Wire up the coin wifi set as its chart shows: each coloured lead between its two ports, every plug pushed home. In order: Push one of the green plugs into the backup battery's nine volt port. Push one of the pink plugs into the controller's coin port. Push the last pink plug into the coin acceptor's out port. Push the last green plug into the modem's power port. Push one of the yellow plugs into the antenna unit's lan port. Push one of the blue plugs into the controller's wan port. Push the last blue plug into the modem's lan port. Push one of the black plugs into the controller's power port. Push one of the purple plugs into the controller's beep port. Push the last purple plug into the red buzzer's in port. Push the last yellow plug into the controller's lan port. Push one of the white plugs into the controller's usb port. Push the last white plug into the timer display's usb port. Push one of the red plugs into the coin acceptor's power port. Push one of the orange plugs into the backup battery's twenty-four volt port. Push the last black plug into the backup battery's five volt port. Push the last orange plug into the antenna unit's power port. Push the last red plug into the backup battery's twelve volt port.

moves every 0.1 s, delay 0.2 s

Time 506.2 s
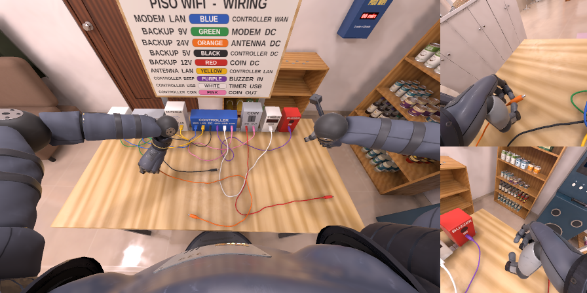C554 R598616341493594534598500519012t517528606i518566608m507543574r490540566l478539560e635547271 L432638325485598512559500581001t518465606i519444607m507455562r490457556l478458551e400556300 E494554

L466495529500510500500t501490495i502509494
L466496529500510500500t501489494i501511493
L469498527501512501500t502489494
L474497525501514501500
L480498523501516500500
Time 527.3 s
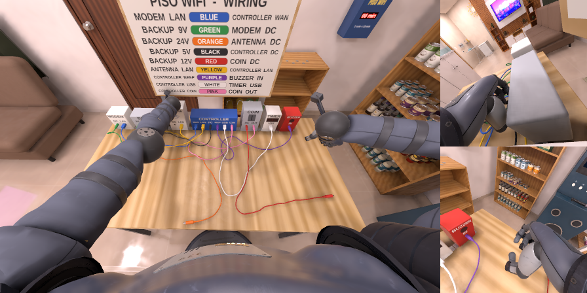C554 R598614341493594534598500519012t517528606i518566608m507543574r490540566l478539560e635547272 L414644387474596512595523521000t509462605i519444609m507455563r490457556l478459551e454579310 E494554

hold
L503498505
L502497505
L501498505e493497502
L500498505e491498503
Le494498503
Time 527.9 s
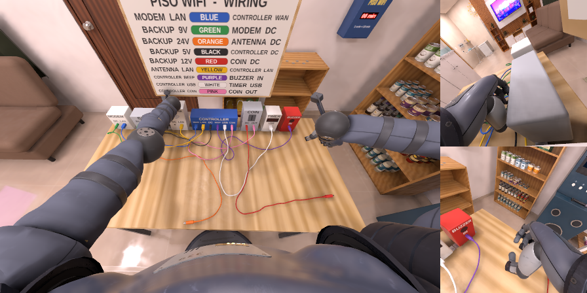C554 R598614341493594534598500519012t517528606i518566608m507543574r490540566l478539560e635547272 L414644386474596511595523521000t509462605i519444609m507455563r490457556l478459551e454579310 E494554

hold
L501499505
hold
hold
L501500504t511484491i504518487e469487507
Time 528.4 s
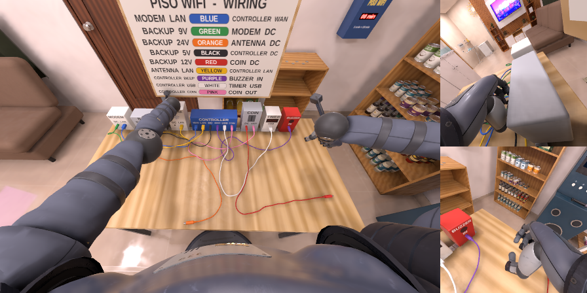C554 R598615341493594534598500519012t517528606i518566608m507543574r490540566l478539560e635547272 L414645387474596512595523521000t509462605i519445609m507455563r490457556l478459551e452580310 E494554

L501499499t510487492i503516489e444478508
L500498495t509488493i503515490e449480505
L500499493t509488494i503514491
L501498490t507488494
R501500499 L500498485t506489494i502511493
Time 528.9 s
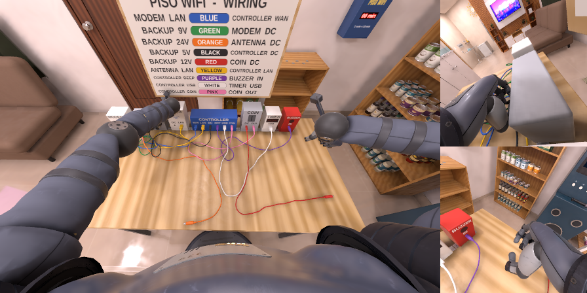C554 R598615341493594534598500519012t517528606i518566608m507543574r490540566l478539560e636547271 L414644385474596512595523520000t511463605i519445608m507455563r490457556l478459551e437573311 E494554

L498498484500499500500t506488493i503512492
R498499500 L497498486t505489494i502511493
L499493487501500500500t504492496i502508495
L501486487502501500500t503495498i500506497m500500499
R501500499 L502484485504501501500t503494498
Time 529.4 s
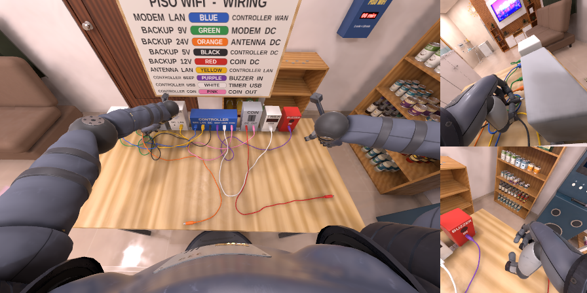C554 R598615341493594534598500519012t517528606i518566608m507543574r490540566l478539560e635547272 L413643378474596512595523521000t513464605i519445608m507455563r490457556l478459551e425569310 E494554

L501487481505501501500t503493497i500508496
L499491480506501501500t503494497i502507496
L499494482505501501500t503493496i502508495
L500497489503501501500
L500499496t502495497i500507496
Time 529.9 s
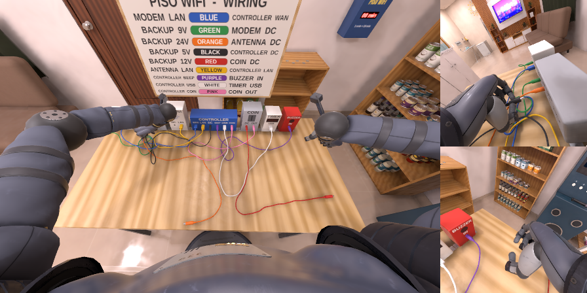C554 R598615341493594534598500519012t517528606i518566608m507543574r490540566l478539560e635547271 L413636369473594522595523521000t513465606i519444609m507455562r490457556l478459551e410561305 E494554

Lt502495498
Lm500500501
R500500500
hold
hold
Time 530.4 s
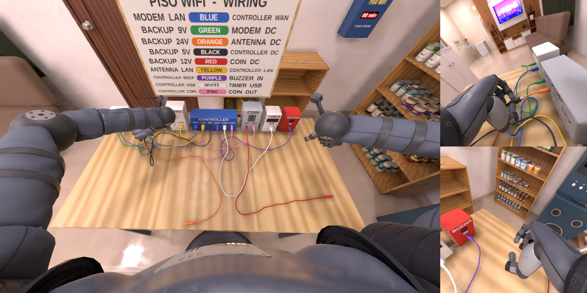C554 R598615341493594534598500519012t517528606i518566608m507543574r490540566l478539560e635547271 L413636367472593524595523520000t513465606i518444609m507455562r490457556l478459551e408561305 E494554

L497501494499497498500
L492504486499493497500
L485506476499488495500
L481508467499485493500
L478509463500483491500t502494497
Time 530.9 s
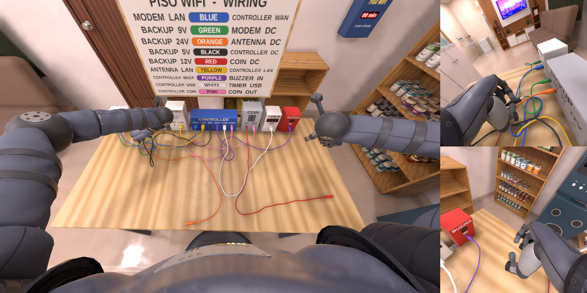C554 R598615341493594534598500519012t517528606i518566608m507543574r490540566l478539560e635547271 L411637363474594521594521527000t513465606i518444609m507455563r490457556l478459551e406561304 E494554

L478510463500482491500
L478510464500482492500t502493497i502508496
L479511465500483492500t502495498i501507496
L482514470500486493500
L486519476500489495500i501507496
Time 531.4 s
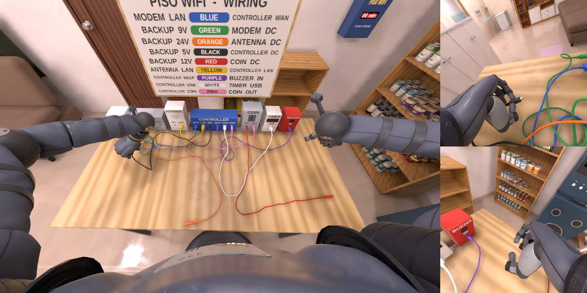C554 R598615341493594534598500519012t517528606i518566608m507543574r490540566l478539560e635547271 L400642344483598514583507555000t513465606i519444609m507455563r490457556l478459551e392562294 E494554

L490522482500492496500
L493522488501494497500
L496517493
L499511497500499500500
L500506499
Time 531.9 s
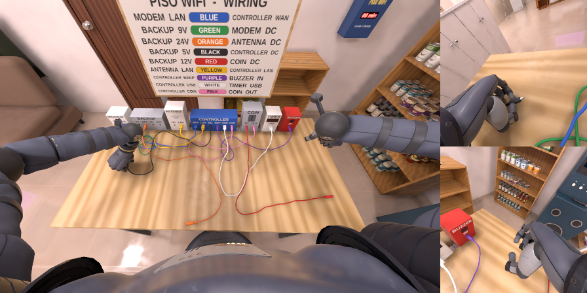C554 R598615341493594534598500519012t517528606i518566608m507543574r490540566l478539560e635547271 L394653334489599512573500568000t513465606i518444609m507455563r490457556l478459551e385566286 E494554

L500502500
hold
hold
Lt502497499i501504498
Lt500499500i500501500
Lt500501500i500499500
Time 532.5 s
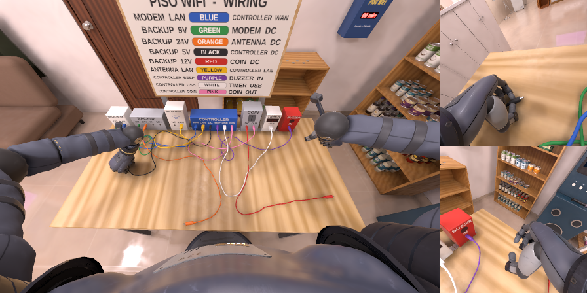C554 R598615341493594534598500519012t517528606i518566608m507543574r490540566l478539560e635547271 L394655333489599512573500568000t513465606i518444609m507455563r490457556l478459551e386568286 E494554

Lt500503500i500498500
Lt500505501i499497499
Lt501506500i499492499m500500502r500501501l500501501
Lt502507501i499490499m500501506r500500503l501502503
Lt503504500i499494499r500501504l500502505
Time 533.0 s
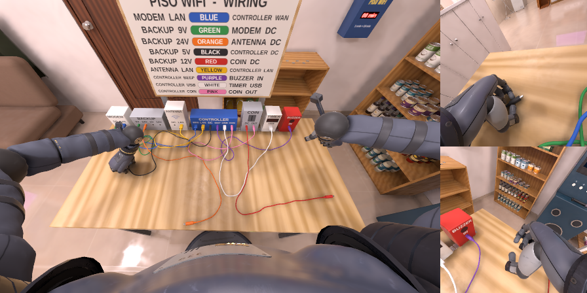C554 R598615341493594534598500519012t517528606i518566608m507543574r490540566l478539560e635547271 L394655333488599512573500568008t513470607i518439609m507455563r490457556l478459551e386568286 E494554

Lt503499500i500499500m500500506r500503505l500501503
Lt503497500i500501500m499500506r500502506l500500502
Lt502498500l501500502
hold
Lm500500501r500500502l500500502
